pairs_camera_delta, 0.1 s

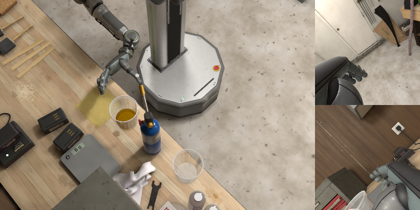R -154 -80 1587, 32 88 -34, -94 25 -25, 114, tips 18 -25 141, 25 137 142, 5 137 142, -15 137 137, -32 131 117. L 715 -710 1418, 3 41 91, -68 -65 32, 114, tips 18 13 147, 25 -124 148, 5 -124 149, -15 -125 145, -33 -123 122. Camera 1549, -3 -41 -91

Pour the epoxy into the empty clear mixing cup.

R: position x=-17 y=+20 z=+29 rotation rx=+5.0 ry=+8.3 rz=+2.1 thumb thumb_x=+0 thumb_y=+0 thumb_z=+0 index index_x=+0 index_y=+0 index_z=+0 middle middle_x=+0 middle_y=+0 middle_z=+0 little little_x=-1 little_y=+3 little_z=-3 | L: position x=+0 y=+0 z=+0
